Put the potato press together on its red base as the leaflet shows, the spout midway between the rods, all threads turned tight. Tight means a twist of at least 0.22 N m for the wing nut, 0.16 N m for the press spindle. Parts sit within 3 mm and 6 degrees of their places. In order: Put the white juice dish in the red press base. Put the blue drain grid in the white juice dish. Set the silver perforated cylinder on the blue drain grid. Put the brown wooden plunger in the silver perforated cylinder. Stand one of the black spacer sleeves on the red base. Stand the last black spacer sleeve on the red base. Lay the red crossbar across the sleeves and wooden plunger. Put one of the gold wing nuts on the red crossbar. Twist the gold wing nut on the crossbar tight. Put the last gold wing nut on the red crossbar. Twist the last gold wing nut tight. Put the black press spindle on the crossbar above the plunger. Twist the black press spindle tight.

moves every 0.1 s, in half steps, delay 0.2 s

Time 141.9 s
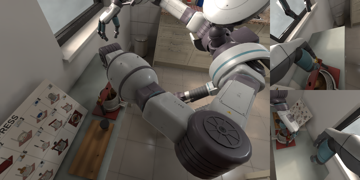C551 R463602434501600499413500451042t521527653i530589654m506589654e544574543 L466636386499600500533500406012t524465654i523418655m508446593e536579270

L501502504500556497500t493495499i501507499
L506502503500542497500t496493498i501508498
L508500503499530499500t499493498i501509498
L510500499499516499500
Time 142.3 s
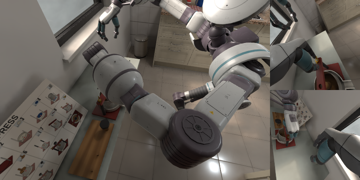C551 R462602434501600499413500451042t521527653i530589654m506589654e544574543 L464636386499600501490501400012t517465654i523418655m508446593e530584276

Lt503501500
Lt504503501i501507499
L504500499499502499500
hold
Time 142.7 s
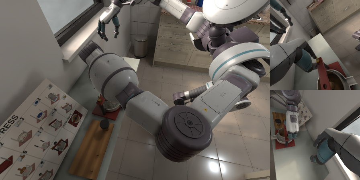C551 R462602434501600499413500451042t521527653i530589654m506589654e544574543 L465636387499600502481501402007t518460652i523421655m508446593e529585277

Lt502501501
hold
Li501503499
Lt502501500
Li500501499
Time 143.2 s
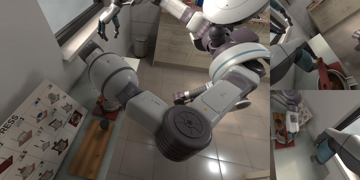C551 R463602434501600499413500450042t521527653i530589654m506589654e544574543 L465636387499600501480501402007t521463654i524425654m508446593e528585277

Li500499500
Lt501505500i499495500
Lt501509500i499490500
Lt501514500i498485500
Lt501514500i498481500
Lt499507500i498488500
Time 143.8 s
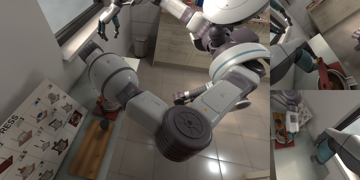C551 R463602434501600499413500450042t521527653i530589654m506589654e544574543 L465636386500600501480501402016t522469653i523419654m508446593e528585277

Li499496501
Lt499499500
L501500499500498500500i500503500
L506500500500484500500
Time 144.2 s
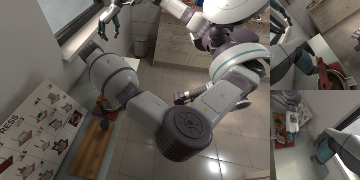C551 R463602434501600499413500450042t521527653i530589654m506589654e544574543 L465636386500600501480501402033t522478653i521404655m508446593e528585277

L510500499500468500500
L511498497500460500500
L513498496501458501500
L507500499501446501500
